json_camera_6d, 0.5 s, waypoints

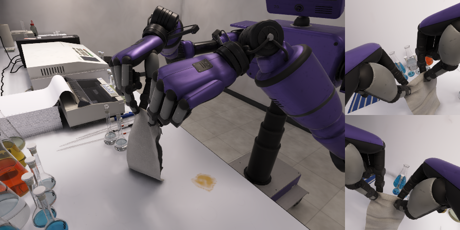R -105 -25 658, 2 99 10, -68 9 -73, 0, tips 28 72 215, 29 97 217, 11 79 110, -18 75 98, -39 73 89. L -44 13 603, -43 71 56, 78 -2 62, 0, tips 26 -67 218, 29 -92 220, 11 -79 110, -18 -75 98, -39 -74 89. Camera 583, 4 -87 -50
{"right": {"position": [-0.105, -0.025, 0.658], "rotation": [0.731, 0.050, -0.680, -0.682, 0.089, -0.726], "gripper": 0.000, "thumb": [0.028, 0.072, 0.215], "index": [0.029, 0.097, 0.217], "middle": [0.011, 0.079, 0.110], "ring": [-0.018, 0.075, 0.098], "little": [-0.039, 0.073, 0.089]}, "left": {"position": [-0.044, 0.013, 0.603], "rotation": [-0.453, -0.706, 0.544, 0.783, -0.023, 0.622], "gripper": 0.000, "thumb": [0.026, -0.067, 0.218], "index": [0.029, -0.092, 0.220], "middle": [0.011, -0.079, 0.110], "ring": [-0.018, -0.075, 0.098], "little": [-0.039, -0.074, 0.089]}}

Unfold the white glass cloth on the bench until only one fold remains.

{"right": {"position": [-0.141, -0.037, 0.614], "rotation": [0.752, 0.050, -0.657, -0.656, -0.043, -0.753], "gripper": 0.000, "thumb": [0.030, 0.096, 0.206], "index": [0.033, 0.072, 0.207], "middle": [0.011, 0.079, 0.110], "ring": [-0.018, 0.075, 0.098], "little": [-0.038, 0.073, 0.089]}, "left": {"position": [-0.080, -0.001, 0.559], "rotation": [-0.420, -0.711, 0.564, 0.733, 0.100, 0.673], "gripper": 0.000, "thumb": [0.030, -0.103, 0.204], "index": [0.036, -0.056, 0.205], "middle": [0.011, -0.078, 0.110], "ring": [-0.017, -0.075, 0.098], "little": [-0.038, -0.074, 0.089]}}
